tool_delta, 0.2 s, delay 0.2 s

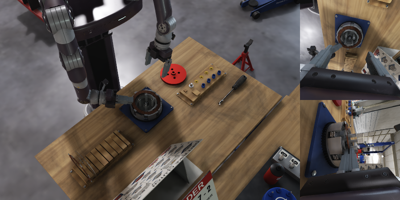R -122 1244 859, 98 17 -1, 17 -98 0, 2. L 4 1062 908, -19 96 -19, 71 0 -71, 94. Base. Camera 2173, -2 82 57, 100 2 0

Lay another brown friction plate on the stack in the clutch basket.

R500500496500500500515 L500500500500500500500 B500500500
